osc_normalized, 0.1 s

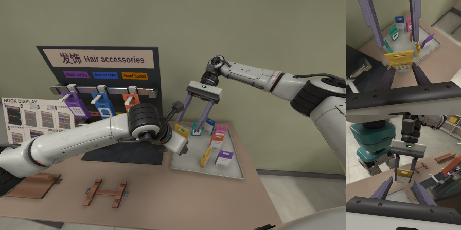R 451 -185 275, -41 62 -67, 83 56 1, 73. L 419 -137 195, 28 -43 -86, -84 -55 0, 57. Base. Head -18 38. Camera 152 -27 578, 75 -24 -62, -31 -95 0

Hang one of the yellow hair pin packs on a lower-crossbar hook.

[0.071, -0.037, -0.049, -0.119, -0.089, 0.050, -0.14, 0.011, 0.061, -0.021, -0.008, -0.005, 0.035, 0.18, 0.000, 0.000, 0.000, 0.000, 0.000]
